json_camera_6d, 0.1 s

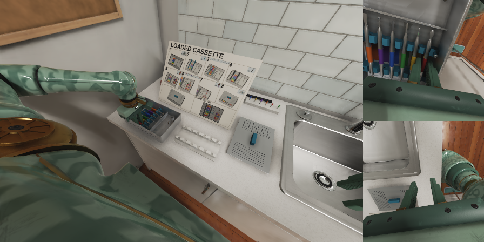R 357 155 255, 0 64 77, -41 70 -58, 30. L -201 5 571, 0 64 76, -53 65 -55, 12. Base. Head 34 50. Camera 464, 0 -64 -77
{"right": {"position": [0.357, 0.155, 0.255], "rotation": [0.913, 0.310, -0.264, -0.407, 0.703, -0.584], "gripper": 0.030}, "left": {"position": [-0.201, 0.005, 0.571], "rotation": [0.848, 0.408, -0.339, -0.530, 0.647, -0.548], "gripper": 0.012}, "base": [0.000, 0.000, 0.000], "head": [0.587, 0.874]}

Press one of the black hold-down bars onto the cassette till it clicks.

{"right": {"position": [0.357, 0.155, 0.255], "rotation": [0.913, 0.310, -0.264, -0.407, 0.703, -0.584], "gripper": 0.030}, "left": {"position": [-0.201, 0.003, 0.570], "rotation": [0.848, 0.407, -0.339, -0.530, 0.646, -0.549], "gripper": 0.021}, "base": [0.000, 0.000, 0.000], "head": [0.587, 0.874]}
